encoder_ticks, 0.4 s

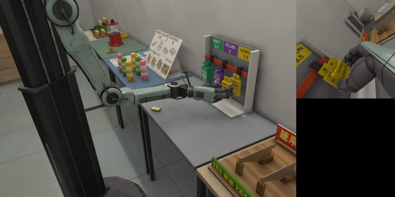R joints -51 11 73 89 37 2, 599 453 144, 62 78 -10, 78 -62 0, 51, tips 19 20 149, 31 89 150, 8 90 150, -13 51 67. Torso joints 720. Base. Camera 808 -652 715, -45 75 -48, 88 47 -10
1463,2172,2875,3056,2470,2065,51,19,20,149,31,89,150,8,90,150,-13,51,67,720,0,0,2048

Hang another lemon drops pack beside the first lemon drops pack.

1459,2203,2839,3061,2479,2066,36,20,29,148,30,84,149,8,84,149,-13,51,68,720,0,0,2048
